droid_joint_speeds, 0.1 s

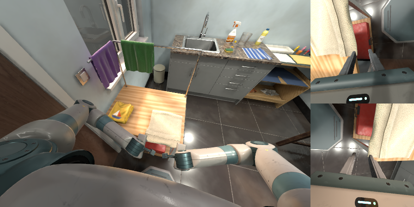R joints 44 27 -108 130 16 -97 19, 326 -84 852, 32 0 -95, 95 0 32, 46. L joints 48 36 -114 133 13 -90 20, 326 148 852, 32 0 -95, -95 0 -32, 45. Torso joints 902. Base. Head 14 52. Camera 127 19 1620, 60 15 -79, 24 -97 0

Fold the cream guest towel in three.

[-0.13, -0.14, -0.24, -0.08, -0.71, -0.29, 0.11, 0.60, -0.19, -0.04, -0.19, -0.04, -0.79, -0.29, 0.10, 0.61, 0.000, 0.000, 0.000, 0.00, 0.00, 0.00]
